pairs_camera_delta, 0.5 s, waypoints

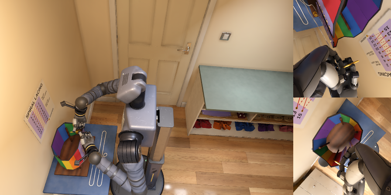R -446 220 1321, -19 98 -6, -20 2 98, 0, tips 18 37 106, 19 52 108, 6 45 63, -10 43 57, -22 42 52. L -419 204 1328, -49 -87 9, 19 -21 -96, 0, tips 17 -34 106, 19 -50 108, 6 -44 73, -10 -40 65, -21 -39 59. Base. Camera 1600, 7 -61 -79

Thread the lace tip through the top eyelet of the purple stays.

R: position x=+0 y=+0 z=+0 thumb thumb_x=+1 thumb_y=+4 thumb_z=-2 index index_x=+1 index_y=-4 index_z=-2 middle middle_x=+0 middle_y=+0 middle_z=+0 ring ring_x=+0 ring_y=-1 ring_z=+1 little little_x=+0 little_y=+0 little_z=+0 | L: position x=+0 y=+0 z=+0 thumb thumb_x=+1 thumb_y=-4 thumb_z=-1 index index_x=+1 index_y=+3 index_z=-2 middle middle_x=+0 middle_y=+0 middle_z=-6 ring ring_x=+0 ring_y=+0 ring_z=-4 little little_x=+0 little_y=-1 little_z=-5 | base forward=+0 left=+0 turn_left=+0.0
